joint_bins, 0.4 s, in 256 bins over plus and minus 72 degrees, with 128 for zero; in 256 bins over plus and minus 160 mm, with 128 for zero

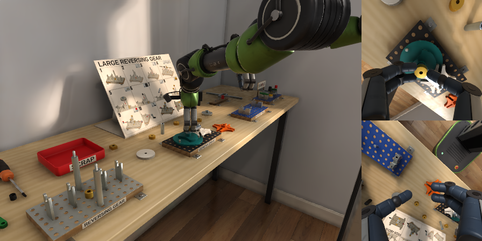R joints 1 -21 111 -31 -63 -127, 374 -275 952, 0 0 -100, -69 72 0, 33, tips 0 -26 129, 12 24 130, -12 24 130. L joints -25 -5 82 23 -42 144, 424 32 858, -1 0 -100, 67 -74 -1, 17, tips 0 17 129, 12 -17 130, -12 -16 130. Torso joints 835. Base. Camera -19 660 1177, 57 -75 -35, -79 -61 2

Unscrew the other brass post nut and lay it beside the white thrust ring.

128 128 128 128 128 128 68 128 128 128 128 128 128 128 128 128 138 138 117 158 83 45 53 128 134 129 128 122 129 128 122 129 128 128 128 128
